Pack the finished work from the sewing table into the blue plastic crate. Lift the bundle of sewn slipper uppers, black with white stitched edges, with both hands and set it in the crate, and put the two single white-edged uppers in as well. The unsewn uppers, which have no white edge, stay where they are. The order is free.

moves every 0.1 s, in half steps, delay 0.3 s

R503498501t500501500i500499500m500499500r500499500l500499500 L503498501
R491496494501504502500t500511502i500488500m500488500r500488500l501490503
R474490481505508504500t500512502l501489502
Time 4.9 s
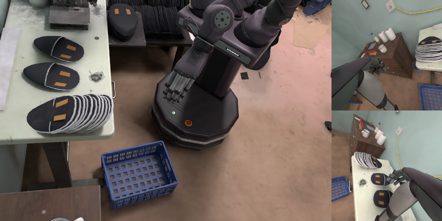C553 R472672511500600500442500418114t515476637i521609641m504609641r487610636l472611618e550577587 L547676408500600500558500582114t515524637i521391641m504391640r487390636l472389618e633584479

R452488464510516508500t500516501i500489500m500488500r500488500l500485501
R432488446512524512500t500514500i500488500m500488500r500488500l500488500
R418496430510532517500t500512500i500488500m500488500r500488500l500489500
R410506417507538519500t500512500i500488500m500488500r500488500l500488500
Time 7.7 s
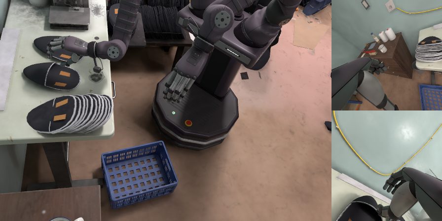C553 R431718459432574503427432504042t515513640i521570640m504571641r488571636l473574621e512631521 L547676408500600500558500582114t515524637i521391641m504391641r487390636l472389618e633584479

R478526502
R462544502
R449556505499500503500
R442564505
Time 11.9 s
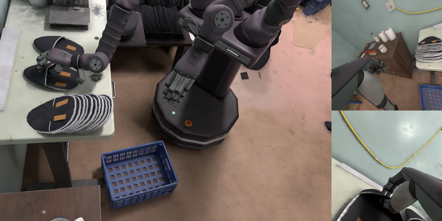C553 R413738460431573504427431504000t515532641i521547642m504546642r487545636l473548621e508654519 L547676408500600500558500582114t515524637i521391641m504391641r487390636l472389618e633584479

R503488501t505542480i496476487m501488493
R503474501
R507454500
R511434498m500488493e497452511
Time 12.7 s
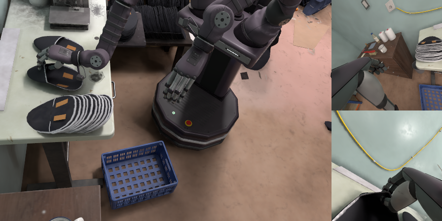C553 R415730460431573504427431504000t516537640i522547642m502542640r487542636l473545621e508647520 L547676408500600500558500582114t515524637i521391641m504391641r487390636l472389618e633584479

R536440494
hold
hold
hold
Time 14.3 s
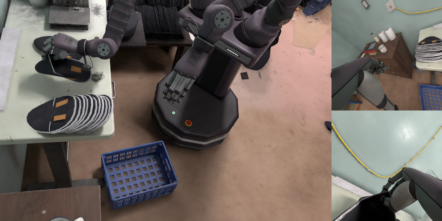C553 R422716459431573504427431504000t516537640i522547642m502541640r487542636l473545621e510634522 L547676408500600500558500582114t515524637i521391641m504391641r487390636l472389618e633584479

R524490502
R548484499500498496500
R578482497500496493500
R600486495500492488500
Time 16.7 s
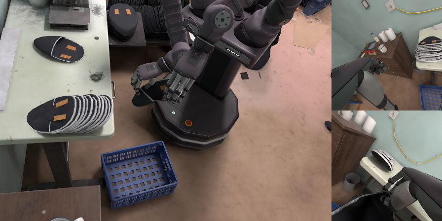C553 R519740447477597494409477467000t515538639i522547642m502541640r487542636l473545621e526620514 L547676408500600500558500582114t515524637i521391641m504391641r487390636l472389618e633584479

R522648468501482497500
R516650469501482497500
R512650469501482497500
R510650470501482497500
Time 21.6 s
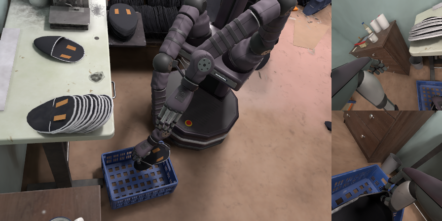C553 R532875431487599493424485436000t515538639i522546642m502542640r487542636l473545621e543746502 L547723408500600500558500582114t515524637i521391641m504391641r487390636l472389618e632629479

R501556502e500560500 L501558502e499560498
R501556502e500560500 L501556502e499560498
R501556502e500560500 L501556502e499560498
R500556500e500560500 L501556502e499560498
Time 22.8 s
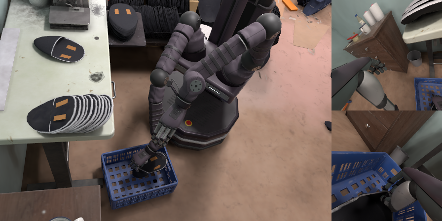C553 R532902431487599493424485436000t515538639i522546642m502542640r487542636l473545621e543773502 L547750408500600500558500582114t515524637i521391641m504391641r487390636l472389618e632657479

R500542500e493544497 L501544502e503558498
R500532500e493536497 L500534500e503546498
R500522500e496524498 L501522502e502532499
L501512502
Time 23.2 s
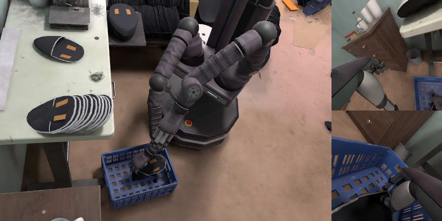C553 R532909431487599493424486436000t515538639i522546642m502542640r487542636l473545621e543780502 L547758408500600500558500582114t515524637i521391641m504391641r487390636l472389618e632664479

hold
hold
hold
hold
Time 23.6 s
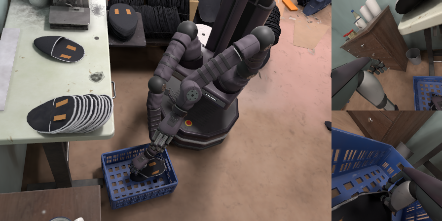C553 R532913431487599493424485436000t515538639i522546642m502542640r487542636l473545621e542784501 L547762408500600500558500582114t515524637i521391641m504391641r487390636l472389618e633670479

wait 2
Rt504533484i496479488m503493496r500503500l499503500
Rt502512494i498496495m502506500r499508500l499510501
Rt500485500i499518500m501518501r499525502l499520501
Rt500474501i499519499m501522501r499526501l500521500
Rt499471501i499521498m501519499r501518499l501514499
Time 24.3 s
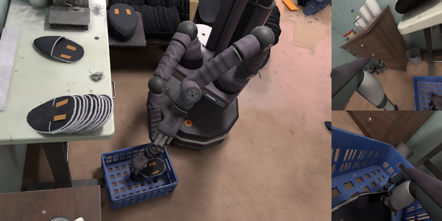C553 R532913431487599493424485436000t515539639i521548642m503544640r487545636l472548621e543785501 L547762408500600500558500582114t515524637i521391641m504391641r487390636l472389618e633670479

Rt499485501i500511499m501513500r501507498l501508499
Rt500497500i500504500l500506499
Rm500503501l500504500
hold
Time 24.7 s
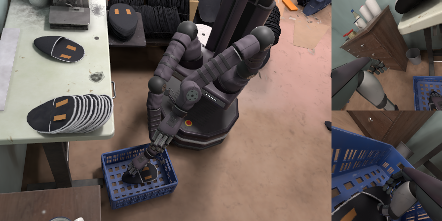C553 R532913431487599493424485436043t515512639i521571640m504568640r487570636l472569621e543785501 L547762408500600500558500582114t515524637i521391641m504391641r487390636l472389618e633670479

hold
hold
R500496500
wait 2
R501488502
R502474503
R505452504
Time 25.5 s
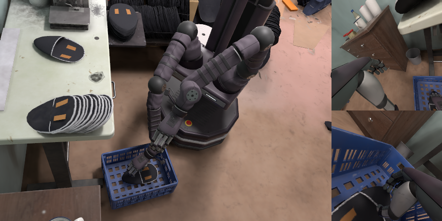C553 R532913431487599493424485436043t515513640i521571641m504571641r487571636l472573621e542784501 L547762408500600500558500582114t515524637i521391641m504391640r487390636l472389618e633670479

R506432506
R506404506
R507374508
R507348508
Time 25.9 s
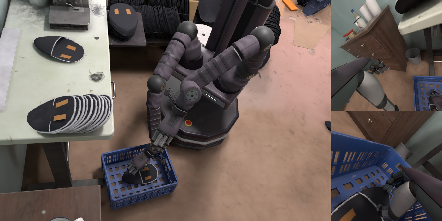C553 R532910431487599493424485436043t515513640i521571641m504571641r487571636l472573621e541781501 L547762408500600500558500582114t515524637i521391641m504391641r487390636l472389618e633670479

R506330510e461338493
R505320511500500500500
R503314512
R499312514499502503500
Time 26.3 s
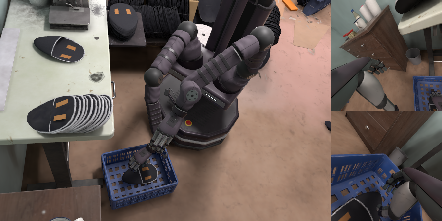C553 R533890432487599492424485436043t515513640i521571641m504571641r487571636l472573621e532758498 L547762408500600500558500582114t515524637i521391641m504391641r487390636l472389618e633670479

R498312515499504505500
R493314519498506508500
R489314521497508514500e510350543
R485316525494510518500e520354549
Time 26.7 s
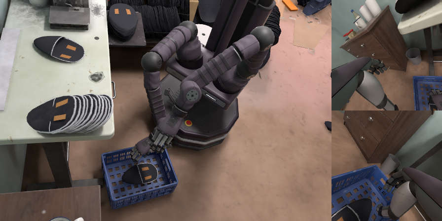C553 R534862434486599491424484437043t515513640i521571641m504571641r487571636l472573621e528732501 L547762408500600500558500582114t515524637i521391641m504391640r487390636l472389618e633670479

R482316528493512523500
R479318531492514529500
R478320532491516531500
R476322533491518536500
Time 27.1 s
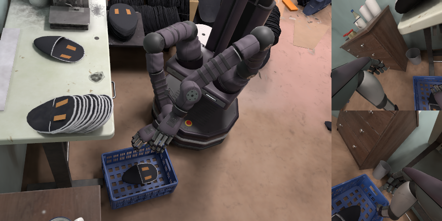C553 R532833437479597489423477440043t515513640i521571641m504571641r487571636l472573621e530710508 L547762408500600500558500582114t515524637i521391641m504391641r487390636l472389618e633670479

R471322534492520537500
R470324535492524540500
R466324537493526542500
R463328539494528544500
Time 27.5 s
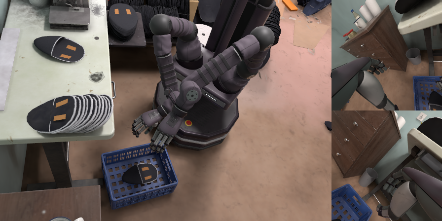C553 R527805441463592487424461448043t515513640i521571641m504571641r487571636l472573621e536692517 L547762408500600500558500582114t515524637i521391641m504391641r487390636l472389618e633670479

R457330540494530544500
R447336544495530543500
R434342549496532540500
R418352554496534533500
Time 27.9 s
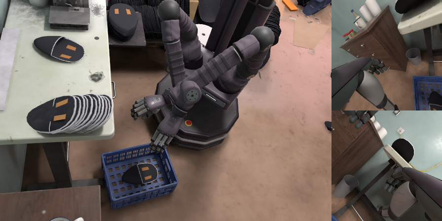C553 R521778447442581489428443460043t515513640i521571641m504571641r487571636l472573621e542681525 L547762408500600500558500582114t515524637i521391641m504391641r487390636l472389618e633670479

R404362561496534528500
R390376565495534522500
R377388570496534516500
R367400574493532511500
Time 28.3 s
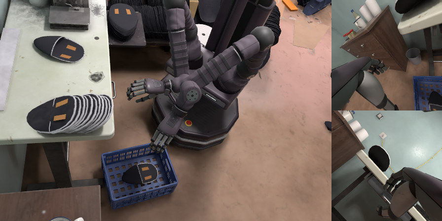C553 R509753455426567499435429473043t515513640i521571641m504571641r487571636l472573621e545674534 L547762408500600500558500582114t515524637i521391641m504391641r487390636l472389618e633670479

R359412576492532507500
R354422579492530502500
R348432581490530499500
R344442583489528497500
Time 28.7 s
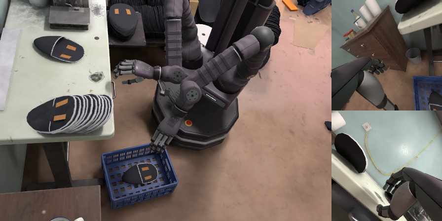C553 R490736466422561510438423486043t515513640i521571641m504571641r487571636l472573621e542670545 L547762408500600500558500582114t515524637i521391641m504391640r487390636l472389618e633670479

R342450582487528494500
R338458584484526493500
R338464584483526492500
R350470580483524492500
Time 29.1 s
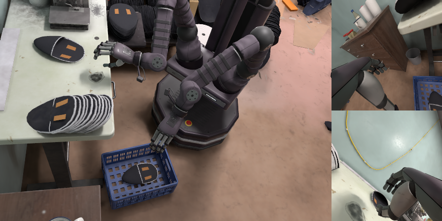C553 R467726479425562520436423501043t515513640i521571641m504571641r487571636l472573621e539669553 L547762408500600500558500582114t515524637i521391641m504391641r487390636l472389618e633670479

R367478569483520492500
R392484557487516494500
R415490545488512496500
R442492531492508498500
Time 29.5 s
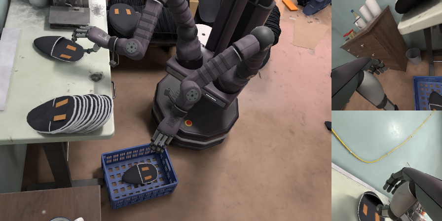C553 R445721490430567524434426514043t515513640i521571641m504571641r487571636l472573621e536670556 L547762408500600500558500582114t515524637i521391641m504391641r487390636l472389618e633670479

R466494518495504499500
hold
hold
hold
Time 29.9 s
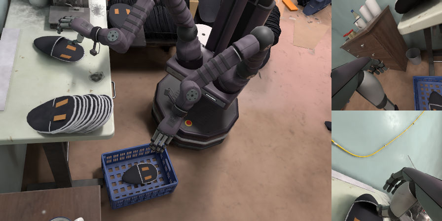C553 R430720498435571525433430524043t515513640i521571641m504571641r487571636l472573621e532672556 L547762408500600500558500582114t515524637i521391641m504391641r487390636l472389618e633670479

hold
R490510506500496500500
R478524514500492500500
R461540521499488498500
R452552525499484498500
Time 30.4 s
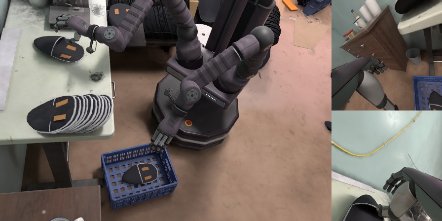C553 R428719499435572525433430526043t515513640i521571641m504571641r487571636l472573621e532672556 L547762408500600500558500582114t515524637i521391641m504391640r487390636l472389618e633670479

R444560527499484498500
R442564528499484498500
R446560523500486500500
R455550518
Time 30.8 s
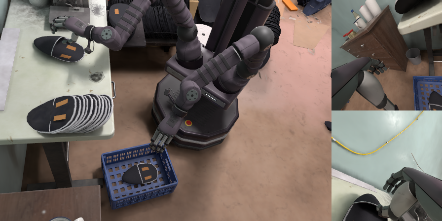C553 R422726502434572520431431521043t515513640i521571641m504571641r487571636l472573621e530673558 L547762408500600500558500582114t515524637i521391641m504391641r487390636l472389618e633670479

R464538515500494500500
R475528508
R485516507
hold
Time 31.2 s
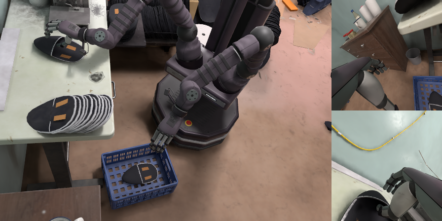C553 R413735505433573516429431517043t515513640i521571641m504571641r487571636l472573621e526676558 L547762408500600500558500582114t515524637i521391641m504391641r487390636l472389618e633670479

hold
hold
hold
Rt500506500i500494500m500495500r500495500l500495500
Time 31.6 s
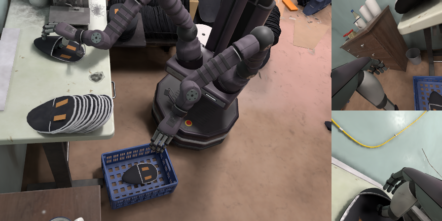C553 R411738506433573515429431516043t515513640i521571641m504571641r487571636l472573621e525677558 L547762408500600500558500582114t515524637i521391641m504391641r487390636l472389618e633670479

hold
Ri500494500m500495500r500495500l500495500
Rt500504500i500494500m500495500r500495500l500495500
Rt500504500i500494500m500495500r500495500l500494500
Rt500504500i500494500m500495500r500495500l500494500
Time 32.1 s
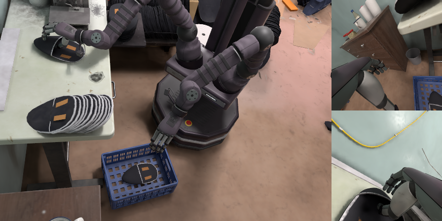C553 R410738506433573515429431516033t515518640i521566641m504566641r487567636l472569621e525677558 L547762408500600500558500582114t515524637i521391641m504391641r487390636l472389618e633670479

Rt500504500i500494500m500495500r500495500l500494500
Rt500505500i500494500m500495500r500495500l500494500
Rt499505500i500494500m500495500r500495500l500494500
Rt499505500i500494500m500495500r500495500l500494500
